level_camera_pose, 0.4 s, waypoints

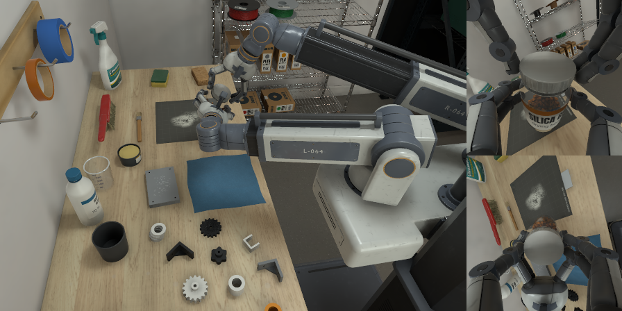R -11 587 872, -43 89 15, 89 45 -10, 60, tips 0 -39 146, 12 38 147, -12 38 147. L -34 632 877, 1 26 97, 89 44 -13, 63, tips 0 42 145, 12 -38 146, -12 -38 146. Camera 817, 3 70 71, 100 -4 0
R497647468457589515589545490060t500500500i500500500m500500500 L491658469501526597589544487063t500500500i500500500m500500500

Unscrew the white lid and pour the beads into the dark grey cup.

R497647468457589515589545491037t500532490i500474494m500474494 L491658469501526597589543488038t500492499i500506500m500506500
